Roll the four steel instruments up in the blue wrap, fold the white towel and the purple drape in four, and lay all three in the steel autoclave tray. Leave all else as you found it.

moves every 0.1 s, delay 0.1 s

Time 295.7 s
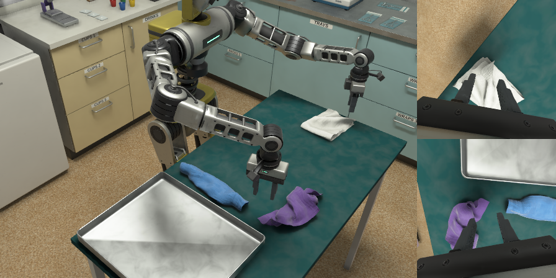C539 R544727465500600501410500543042e476651476 L645732595499600494473493404044e591690643

R501504500500513500500 L490490499493516501500
R500504499500513500500 L490490499493516501500
R501504499500513500503 L490490500494516501500
R501504499499513500500 L490490500494515501500
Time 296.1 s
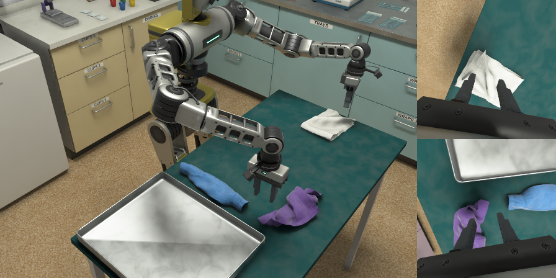C539 R545729465500600501420500560045e477652476 L641728594495599484450484415044e590691648

R501503499499513500500 L490491499493515501500
R501503500500513500500 L490491499493516501500
R501504500500513500500 L490490499494516501500
R501504499500513500503 L490490499494515502500
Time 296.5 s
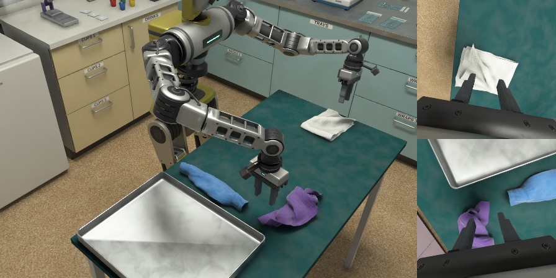C539 R545730465500600500434500575045e477652476 L636723594488596476432475431044e590691652

R501503499500513500500 L489490499493516502500e501496507
R501503500500513500500 L490490499493516501500e501493510
R501504500500513500500 L490490500494515501500e502491510
R501504499500513500500 L490490499494515501500e502491509
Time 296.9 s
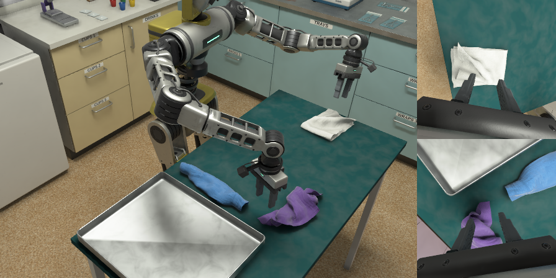C539 R546732465500600500451500587048e478653476 L631719594480593471418467453044e590688655

R501504499500513501500 L489491498493516501500e501494506
R501503499500513500503 L488492498493516501500e500494507
R501504500500511500500 L486494497490513500500e498496513
R500504500500510500500 L485495494486511498500e493502517
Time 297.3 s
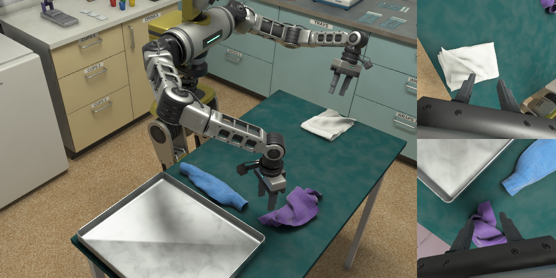C539 R546733464500600500467500594051e479654477 L627716593473590467411463474044e591686658

R500504500500509500500 L483496493484510498500
R500504500500509500500 L483497493484510498500
R501504500500509500500 L483498492485510498500
R501504500500508500500 L482497492485510498500
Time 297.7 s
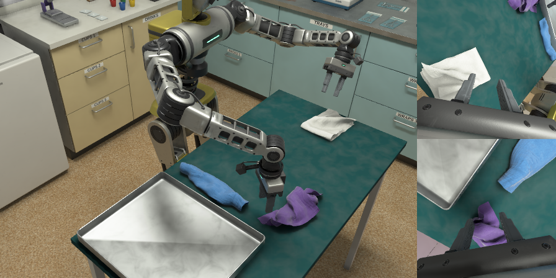C539 R546735464500600500481500598051e480654477 L619714590468581451407463498044e587688665

R500505500500508500500 L482497492484510499500
R500505500500509500500 L482498492484510499500
R500504499500509500500 L482498492484510498500
R500504499500509500500 L482498492484510498500
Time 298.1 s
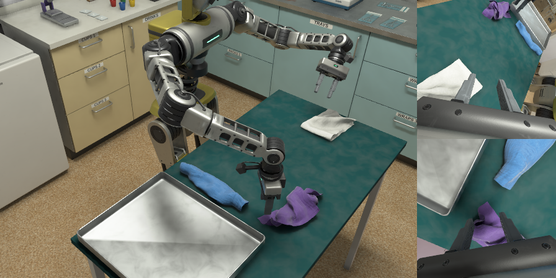C539 R546737464500600500496500600051e481656477 L610713586461567437408469524044e581693670

R500504500499509500500 L483497492485510498500
R501504500499509500500 L483497493485510498500
R501504500500509500500 L482498492484510498500
R500505499500509500500 L482498492485510498500
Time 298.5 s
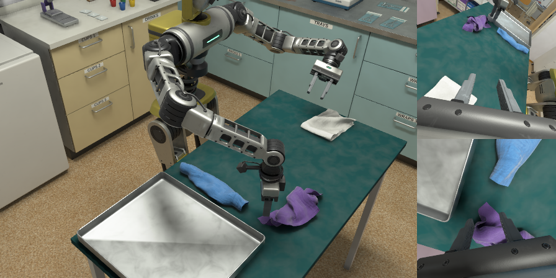C539 R546739464499600500510500599051e481656477 L602712583452552429413480544044e577699670

R500505500500509500500e502498501 L482497492485510498500
R500504500500509500500 L482498492484511498500
R501504500500509500500 L482498493484511499500
R501505500500508500500 L484498493486509499500
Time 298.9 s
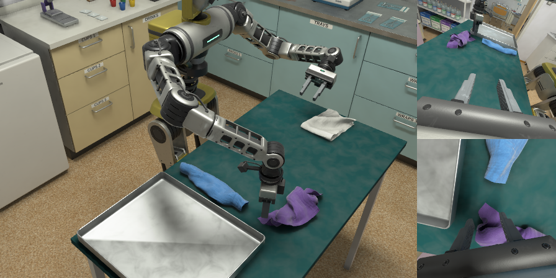C539 R547741464499600500524500597051e483656478 L594710580441535427421495561044e573704667

L490499495492505499500
R499500500500501500500
hold
L500500500500500500500
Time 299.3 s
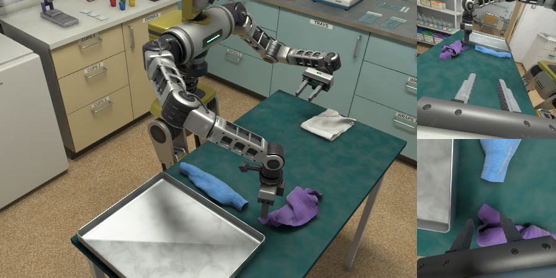C539 R547742464500600500528500596051e483657478 L592710578438531428424500565044e572706665

R500501500
R500507500
R501513500
R501515500
R500514500500501499500
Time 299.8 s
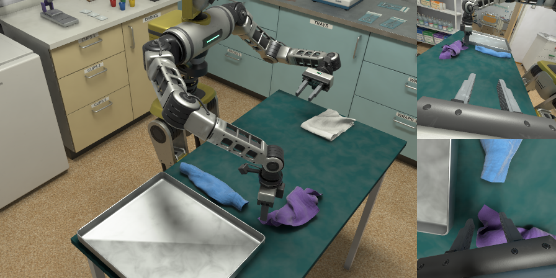C539 R547745464499600500528500596051e484659478 L592710578438531428424500565044e572706665

R500514500
R500513500
R501509500
hold
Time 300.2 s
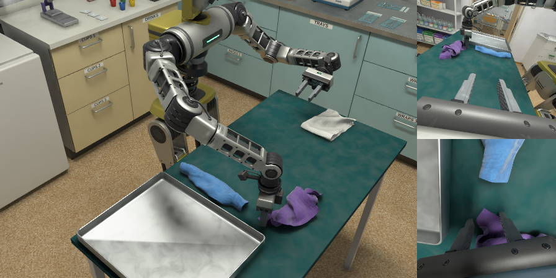C539 R547751464500600500529500596051e485662479 L592710578438531428424500565044e572706665

hold
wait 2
R499501500
R499502500
R500503500
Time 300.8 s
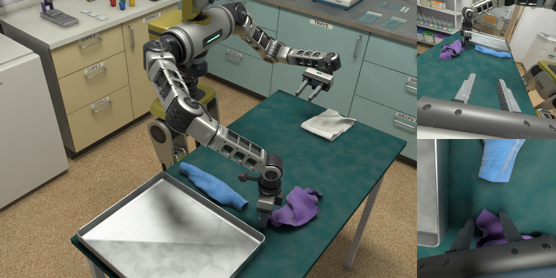C539 R547752464500600500529500596051e485663479 L592710578438531428424500565044e572706665

R500503500
R500503500
R500504500500500500495
hold
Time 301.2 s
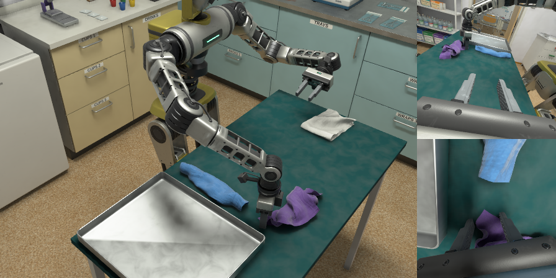C539 R547752464501600500529500596051e485663479 L591710579438531428424500565044e572706665

L501500500
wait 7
R499503500
hold
hold
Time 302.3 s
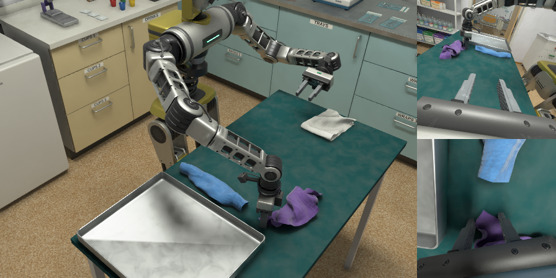C539 R547752464501600500529500596046e485663479 L592710579438531428424500565044e572706665

hold
hold
R499504500
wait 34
R499503499500500501494
hold
R499504500
hold
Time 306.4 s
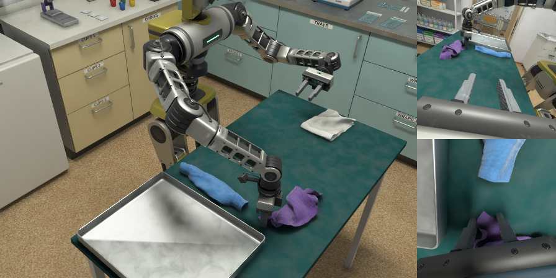C539 R547752464501600501529499596040e485663479 L592710579438531428424500565044e572706665

R499504500499500501496
hold
R499504499
hold
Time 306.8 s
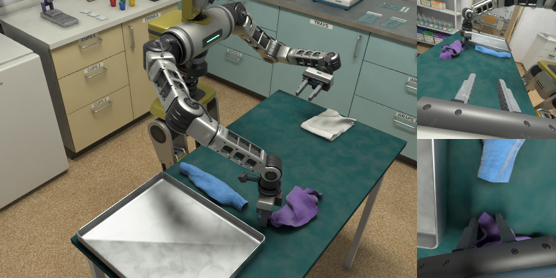C539 R547752464501600500529500596036e485663479 L592710579438531428424500565044e572706665

R499503499500500500495
hold
R499504499500500501495
hold
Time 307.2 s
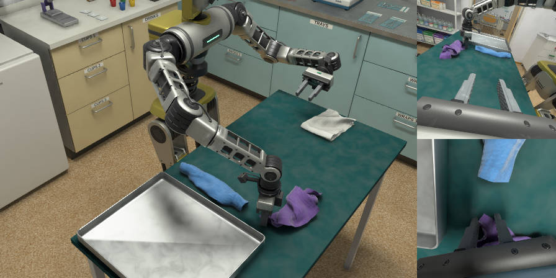C539 R547752464501600501528499596027e485663479 L592710579438531428424500565044e572706665

R499504499499500501496
hold
R499503499500500500495
hold
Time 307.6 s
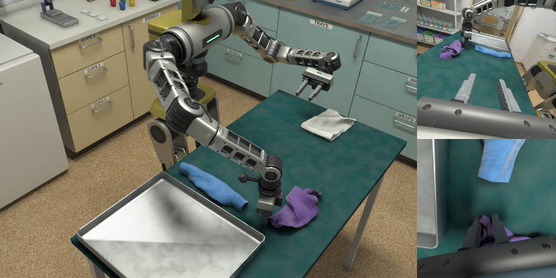C539 R547752464501600500528500596018e485663479 L592710579438531428424500565044e572706665

R499503500500500501495
hold
R499504499499500501496
hold
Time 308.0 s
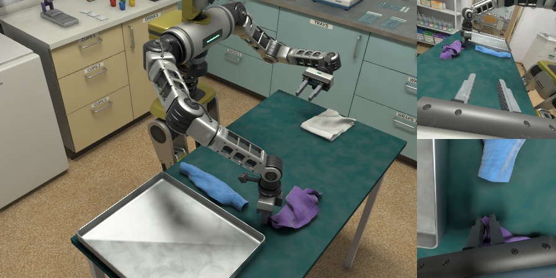C539 R547752464501600501528499596008e485663479 L592710579438531428424500565044e572706665

R499503500500500500497
hold
R499504500500501501497
hold
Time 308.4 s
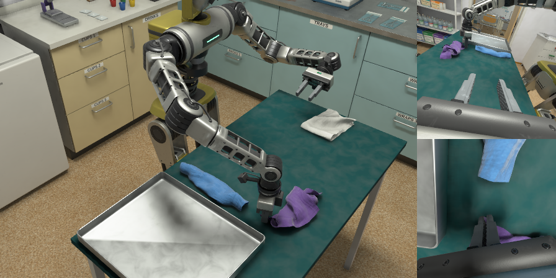C539 R547752464501600500528499596003e485663479 L592710579438531428424500565044e572706665

R499503499
R499503499500500500504
hold
hold
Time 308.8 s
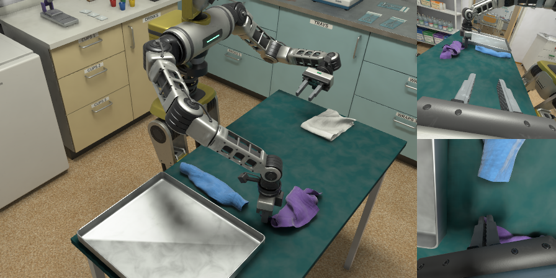C539 R547752464501600500529499596003e485663479 L592710579438531428424500565044e572706665

R499503500500500501500
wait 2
R501494501
R502488501
R503483501
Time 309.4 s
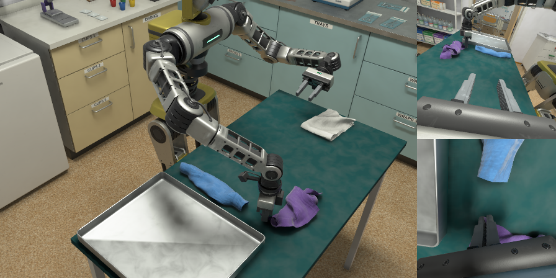C539 R547750464500600500528500596003e485662479 L592710578438531428424500565044e572706665

R503482502
R503479503
R504477504500500501500
R506474505
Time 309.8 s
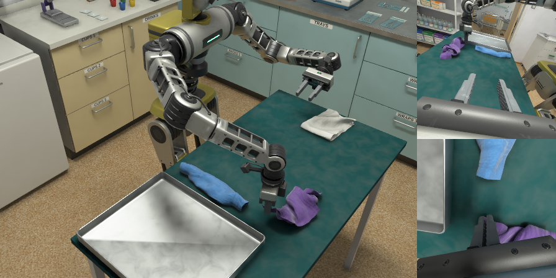C539 R549741465500600500529500596003e484657478 L592710579438531428424500565044e572706665

R508470507
R508467509
R508465510
R509464509
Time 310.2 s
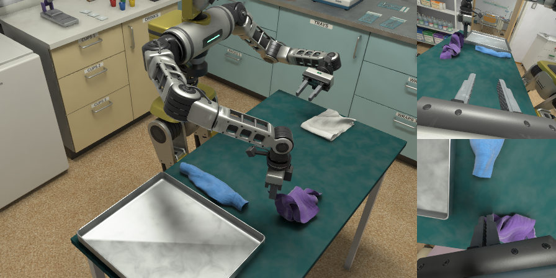C539 R552726469499600500528500596003e484650478 L592710579438531428424500565044e572706665

R509464509
R508464511
R507465512e503481504
R507467513500500498500
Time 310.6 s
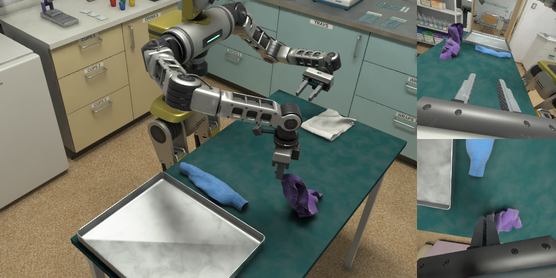C539 R556710474500600500528500596003e485643479 L592710579438531428424500565044e572706665

R506468515499500497500
R505468517500500497500
R504468518500500496500
R505468518500500496500
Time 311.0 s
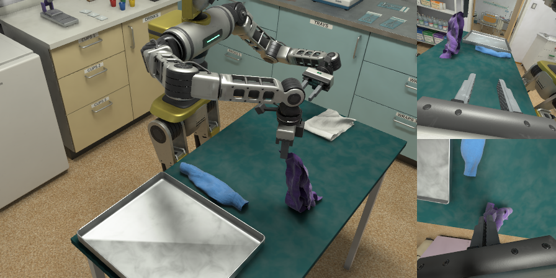C539 R558697480504600500528499596003e484638480 L592710579438531428424500565044e572706665

R504469518500500497500
R505469518500500497500
R505469519500500496500
R504468518500501496500
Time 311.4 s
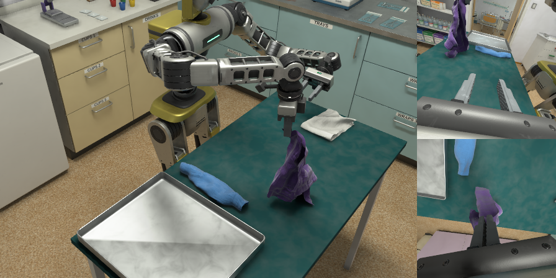C539 R561681489510599499528498596003e483630482 L592710579438531428424500565044e572706665

R504469518500501496500e499482507
R504470519500500496500e500483507
R503471520500500497500
R502474521500500497500
